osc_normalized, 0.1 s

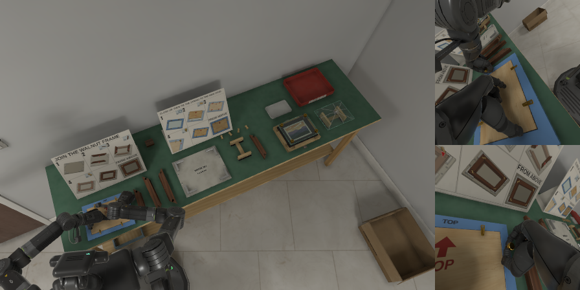R 427 -137 13, 0 0 -100, 81 -58 0, 0, tips 17 36 107, 19 54 107, 6 45 63, -10 43 56, -22 42 51. L 368 31 25, 0 0 -100, -6 100 0, 68, tips 16 10 123, 15 -102 125, 6 -44 74, -10 -40 66, -21 -39 60. Base. Camera -244 -359 1709, 41 -21 -89, -43 -90 1

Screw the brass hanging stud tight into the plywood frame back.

[0.000, 0.000, 0.000, 0.000, 0.000, 0.000, 1.00, 0.000, 0.000, 0.000, 0.000, 0.000, 0.000, 0.000, 0.000, 0.000, 0.000, 0.000, 0.000, 0.000, 0.000, 0.000, 0.000, 0.000, 0.000, 0.000, 0.000, 0.000, -0.10, 0.000, 0.000, 0.000, 0.000, 0.000, 0.000, 0.000, 0.000, 0.000, 0.000, 0.000, 0.000, 0.000, 0.000, 0.000, 0.000, 0.000, 0.000]
